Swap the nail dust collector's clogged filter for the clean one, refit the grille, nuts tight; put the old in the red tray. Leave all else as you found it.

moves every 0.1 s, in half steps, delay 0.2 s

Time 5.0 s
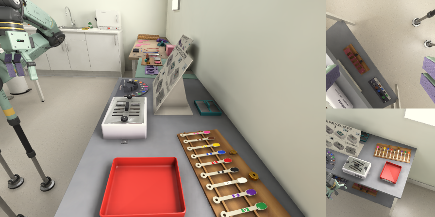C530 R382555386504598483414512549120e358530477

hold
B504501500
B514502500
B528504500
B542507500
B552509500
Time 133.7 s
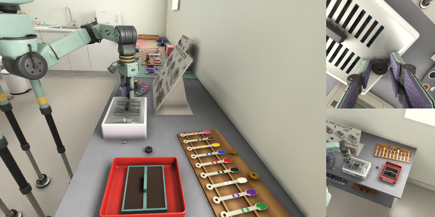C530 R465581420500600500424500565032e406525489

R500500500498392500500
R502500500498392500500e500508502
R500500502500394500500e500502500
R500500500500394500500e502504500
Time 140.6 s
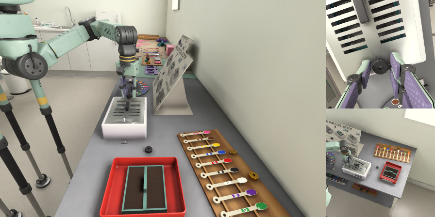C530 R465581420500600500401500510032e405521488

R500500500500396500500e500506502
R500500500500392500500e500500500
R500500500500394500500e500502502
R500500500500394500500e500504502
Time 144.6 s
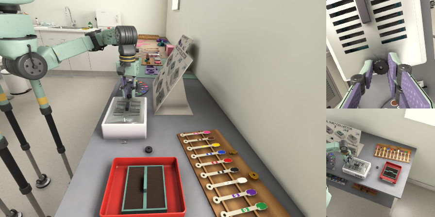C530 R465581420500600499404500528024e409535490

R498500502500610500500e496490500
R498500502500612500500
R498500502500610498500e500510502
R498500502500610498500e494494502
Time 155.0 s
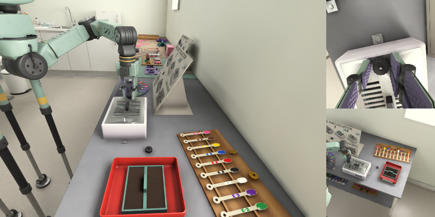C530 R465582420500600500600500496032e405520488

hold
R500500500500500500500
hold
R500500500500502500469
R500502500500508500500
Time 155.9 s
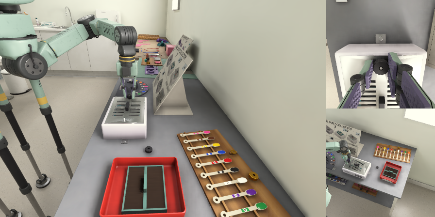C530 R465581420500600500600500503024e404519487

R500500500500598500500
R500500500500598500500
R500500500500600500500e512540506
R500500500500602500500
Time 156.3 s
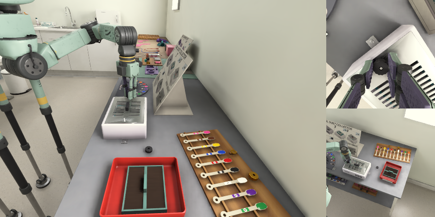C530 R465581420500600500583500445024e406525489

R498500500500600500500
R498500500500600500500
R498500500500600500500e502508500
R498500500500604500500e498496500
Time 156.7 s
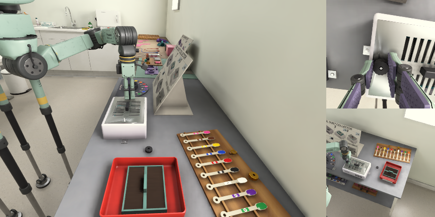C530 R465581420500600500514500401023e409533490

R498500500500602500500
R498500500500602502500e502510502
R498500502500600502500e498494500
R498500502500600500500
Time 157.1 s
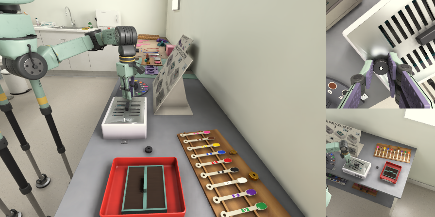C530 R465582420501600500441500419023e409535490

R498500502500602500500e500504500
R498500502500600500500e494486500
R498500502500602500500
R498500502502600500500e502504500
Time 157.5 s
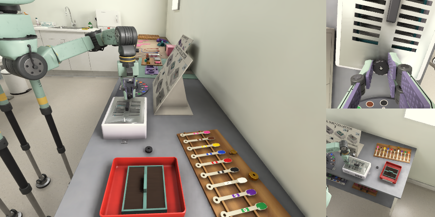C530 R465582420500600499402500482023e409535490

R498500504502600500500e496490500
R498500504500602500500
R498500504500596500500
R498500504500578500500e500502500
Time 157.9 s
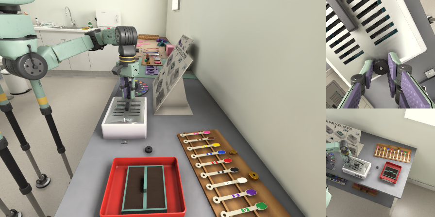C530 R465582420500600499416500554023e409534490

R500500504502560500500e492474500
R500500504502550498500
R500500504500544500500
R500500504500532500500
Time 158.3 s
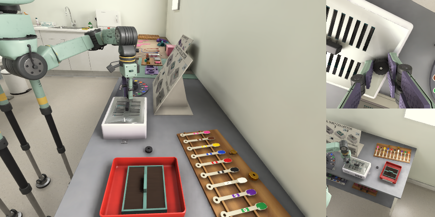C530 R465582420500600500456500590023e409534490

R500500502502522500500
R502500502502518498500
R502500502500516500500
R502500502500516500500
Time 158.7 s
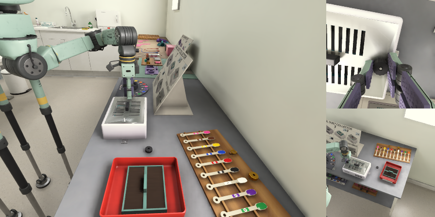C530 R465582420500600500476500597023e409535490

R502500502500518500500
R502500502500518498500
R502500502500516498500
R502500502500516498500
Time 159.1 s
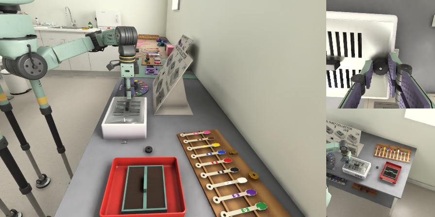C530 R465582420499600500488500599023e410536490

R500500500500498500500
hold
hold
hold
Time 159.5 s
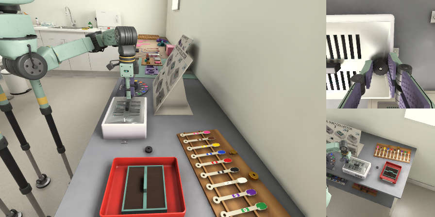C530 R465582420500600499493501600023e410537490

hold
R500500500500498500517
hold
hold
hold
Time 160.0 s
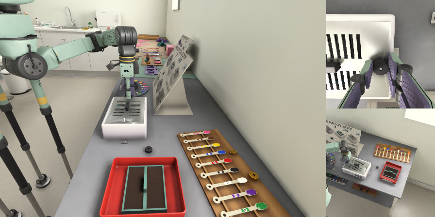C530 R465582420500600499492501600027e410537490

hold
hold
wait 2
R502478498500492500500e496470496
R504456492500478500500e494436488
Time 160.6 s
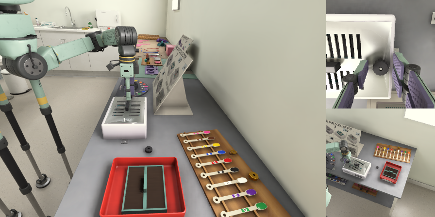C530 R465582420500600499491501600041e410537490

R514458470500446500500e512428472
R525470446500416500500e535448459
R531480434500402500500e547462451
R531486432500398500500
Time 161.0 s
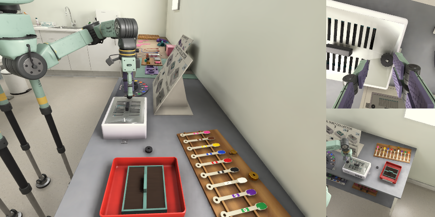C530 R467574415500600500462500592041e410526487

R531490430500394500500e547468445
R531494432500398500500e555500449
R533498430500396500500e553500447
R533500428500396498500e553506445
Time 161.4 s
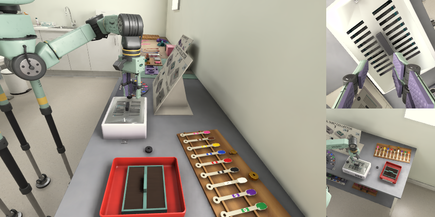C530 R473571400499600500409499541041e420518475

R531502430500398498500e547502443
R531506432500396500500e543504443
R531508432500396500500e541506441
R531512430500396498500e537498435
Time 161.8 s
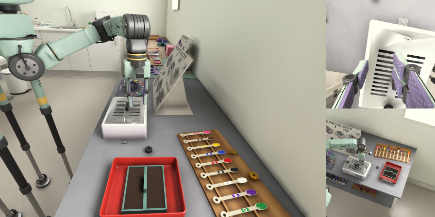C530 R480571385499600500406499465041e432518463

R529516432500398498500e535508439
R529520434500398498500e535516439
R529530436500396498500e529510440
R527536440500396498500
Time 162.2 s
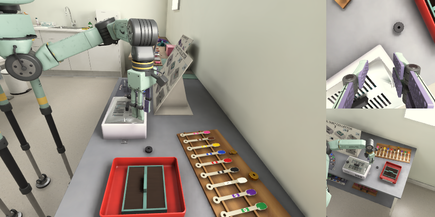C530 R487574369499600500459500409041e441519449

R523546448500398498500
R519552460500406498500
R512550476500422498500
R504536492498446498500
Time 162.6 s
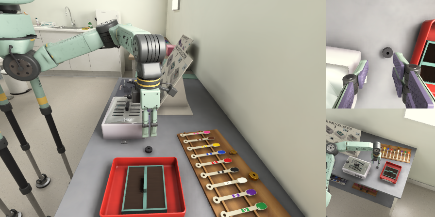C530 R492583357500600501533501406041e446521436

R500520498498472500500
R502506500500492500500
hold
hold
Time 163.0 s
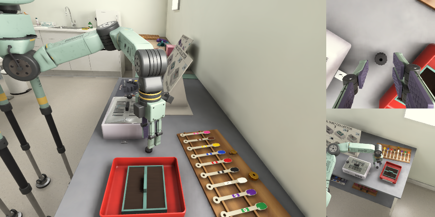C530 R493589355500600500563500422041e447523432

R498514500
R496530498
R498536498
R498532498498500500500
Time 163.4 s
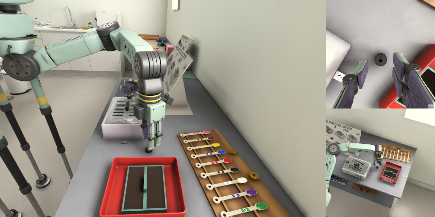C530 R493591355500600500563500422041e448523432

R498526500
R500522502
R502514500
hold
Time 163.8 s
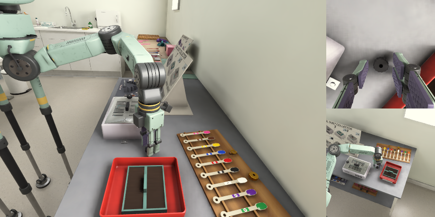C530 R493598354500600500563500422041e449526433

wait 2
R498500500500500500474
hold
R500500500
hold
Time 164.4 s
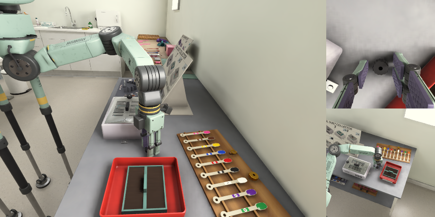C530 R493599354500600500563500422040e449527433

hold
hold
hold
hold
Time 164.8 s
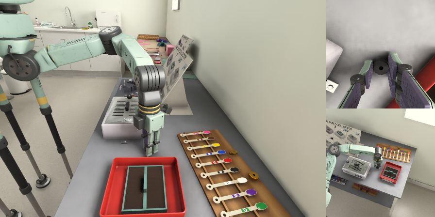C530 R493599354500600500563500422024e449527433

hold
hold
R500480500500496500500
R498458502500490500500
